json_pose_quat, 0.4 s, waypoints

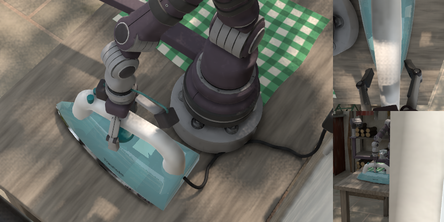R 167 -85 96, -1 0 -100, 96 27 -1, 64. Camera 470 178 846, -43 -26 -87, -60 80 6
{"arm": {"position": [0.167, -0.085, 0.096], "rotation": [0.002, -0.602, -0.798, 0.002], "gripper": 0.064}}

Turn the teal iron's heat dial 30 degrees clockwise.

{"arm": {"position": [0.167, -0.085, 0.093], "rotation": [0.001, -0.602, -0.798, 0.000], "gripper": 0.034}}
